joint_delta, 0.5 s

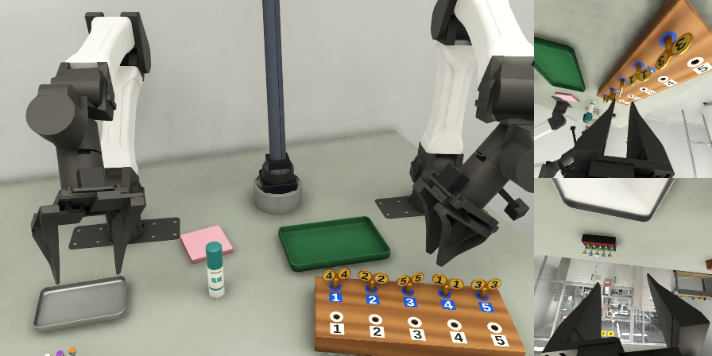R joints -7 -48 145 34 78 -29, 293 -313 118, 75 12 -65, -35 90 -24, 75. L joints 12 -7 117 57 56 -67, 318 180 103, 6 -59 -80, 99 11 -1, 25. Camera 805 -154 557, -84 14 -52, 16 99 0

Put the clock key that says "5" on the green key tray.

L529509538428505529500
